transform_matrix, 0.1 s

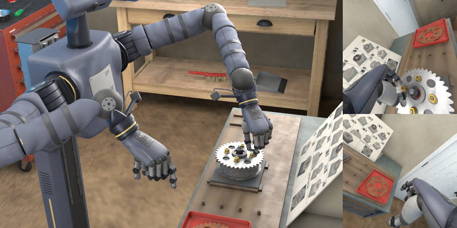R 460 -323 1102, 0 0 -100, 100 0 0, 56, tips 15 -1 125, 15 95 126, 6 44 74, -10 40 65, -22 39 59. L 587 82 973, 0 0 -100, -73 68 0, 11, tips 15 -28 124, 15 -65 125, 6 -43 74, -10 -40 66, -22 -40 59. Base. Camera 939 -1208 1826, -38 79 -48, 91 42 -4
right matrix: 0.001 1.000 0.004 0.460 1.000 -0.001 0.000 -0.323 0.000 0.004 -1.000 1.102; gripper: 0.056; thumb: 0.015 -0.001 0.125; index: 0.015 0.095 0.126; middle: 0.006 0.044 0.074; ring: -0.010 0.040 0.065; little: -0.022 0.039 0.059
left matrix: -0.683 -0.730 -0.002 0.587 -0.730 0.683 -0.001 0.082 0.002 0.000 -1.000 0.973; gripper: 0.011; thumb: 0.015 -0.028 0.124; index: 0.015 -0.065 0.125; middle: 0.006 -0.043 0.074; ring: -0.010 -0.040 0.066; little: -0.022 -0.040 0.059
base: 0.000 0.000 0.000

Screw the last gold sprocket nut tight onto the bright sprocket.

right index: 0.015 0.096 0.126; middle: 0.006 0.044 0.073; ring: -0.010 0.040 0.066; little: -0.021 0.038 0.059
left matrix: -0.684 -0.730 -0.002 0.587 -0.730 0.684 0.000 0.082 0.001 0.001 -1.000 0.973; gripper: 0.008; thumb: 0.014 -0.031 0.124; index: 0.015 -0.061 0.125
